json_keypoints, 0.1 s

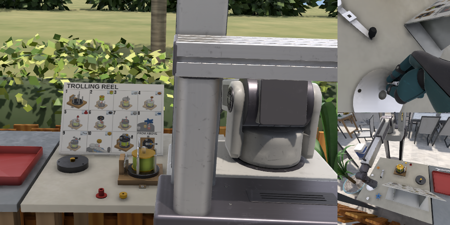R 797 83 22, 9 -33 -94, -23 91 -34, 2, tips 15 38 121, 23 53 121, 6 55 122, -8 31 75, -17 31 67. Base. Camera -747 208 621, 96 2 -29, 3 -100 3
{"arm": {"points": [786.4, 122.9, 134.7, 799.5, 73.0, 25.8, 794.6, 92.8, 18.3], "thumb": [15.3, 37.6, 121.4], "index": [23.3, 53.2, 120.7], "middle": [5.8, 55.5, 122.5], "ring": [-8.4, 30.6, 75.4], "little": [-17.2, 31.1, 66.9]}, "base": [0.0, 0.0, 0.000]}

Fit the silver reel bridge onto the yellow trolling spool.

{"arm": {"points": [786.3, 123.6, 136.4, 799.2, 74.4, 27.2, 794.6, 92.7, 20.3], "thumb": [16.2, 46.2, 118.6], "index": [22.7, 50.0, 119.8], "middle": [5.4, 49.2, 119.3], "ring": [-8.4, 29.6, 71.4], "little": [-16.2, 30.1, 62.9]}, "base": [0.0, 0.2, 0.000]}
